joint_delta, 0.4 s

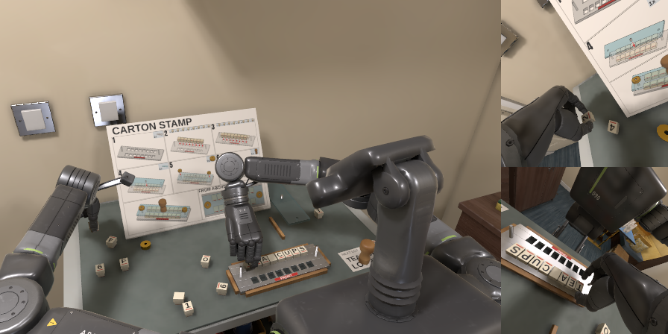R joints 104 0 -91 65 131 -105 -109, 421 53 51, -3 1 -100, -100 3 3, 15, tips 15 26 124, 15 68 125, 7 43 73, -10 41 64, -22 39 58. L joints 107 57 -92 81 73 -61 34, 648 387 76, 5 0 -100, -99 -11 -5, 5, tips 15 -33 124, 16 -62 125, 7 -44 68, -10 -40 61, -21 -39 55. Torso joints 189. Base. Camera -206 332 723, 78 -34 -52, -38 -92 4

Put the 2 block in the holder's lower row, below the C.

R535646497560544561620501t500500500i500499500m500500501r500499502l500500501 L508536521673566506411495t501489497i502511496m500500496r500499496l500500498 B500500500
